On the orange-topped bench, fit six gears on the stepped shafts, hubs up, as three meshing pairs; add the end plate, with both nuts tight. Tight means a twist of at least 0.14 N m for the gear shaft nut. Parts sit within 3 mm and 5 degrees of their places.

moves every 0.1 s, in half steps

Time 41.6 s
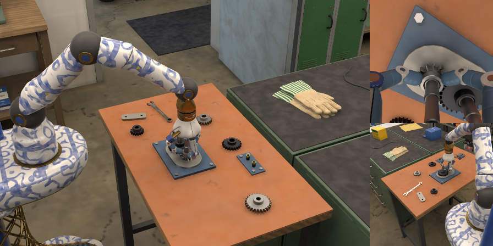C535 R494764582499600499460501592027t500477632i520512632m483510632e425659572

Rt500498500i502501500m498501500
R500494500t500497500m498501500
R500470500t500493500i507503501m490505500
R500442500i506503501m491505500
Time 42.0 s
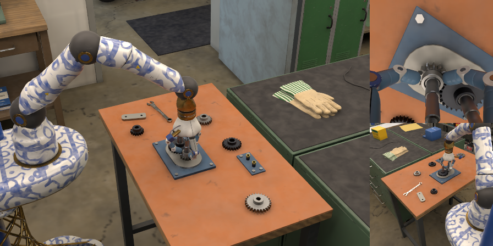C535 R494762582499600499460501592035t500473632i523514632m479512632e424658572

R500418500i504502500m494504500
R500408504502502500500t500499501i501500500
R500416520505516494500
R498434540507530491500
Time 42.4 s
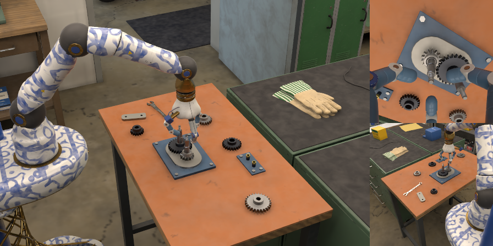C535 R494744583502600500464500593046t500469633i527516632m473516632e418652574

R499464568509538487500
R501488591512542485500
R502498601513544485500
R502500603515544485500
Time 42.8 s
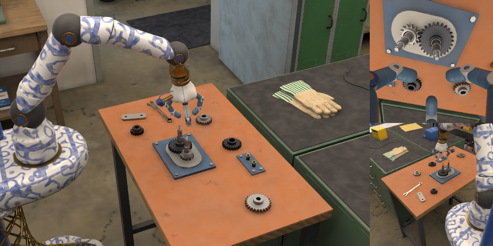C535 R495739601513599506493495600045t500469633i527515632m473516632e412648580

R500500602515542485500
R500500602517542486500
R500506600519544486500
R502516599523544488500
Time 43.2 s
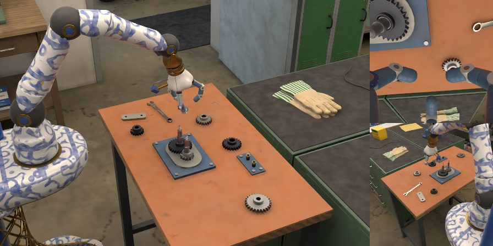C535 R495740623525596511524483596045t500469633i527515632m473516632e410646589

R503532593525544488500
R500546584525544488500
R499554568523540488500
R499552548521532490500
